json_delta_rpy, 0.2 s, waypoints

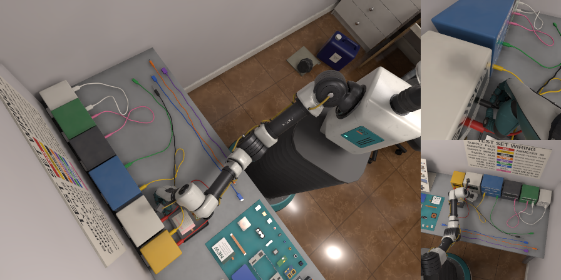R 593 -438 32, 52 16 -84, -36 -85 -38, 4, tips 17 32 107, 19 58 109, 6 43 74, -10 40 66, -21 39 59. Base. Camera 641 -416 1118, -35 0 -94, -51 84 18

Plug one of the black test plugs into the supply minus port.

{"arm": {"position": {"x": 0.1, "y": 0.0, "z": -0.1}, "grip": 0.00, "thumb": {"thumb_x": 2.3, "thumb_y": 16.0, "thumb_z": -8.5}, "index": {"index_x": 3.0, "index_y": -14.3, "index_z": -9.9}, "middle": {"middle_x": 0.0, "middle_y": 0.0, "middle_z": -4.1}, "ring": {"ring_x": 0.0, "ring_y": 0.0, "ring_z": -2.0}, "little": {"little_x": 0.0, "little_y": 0.0, "little_z": -2.0}}, "base": {"forward": -0.1, "left": -0.2, "turn_left": 0.0}}
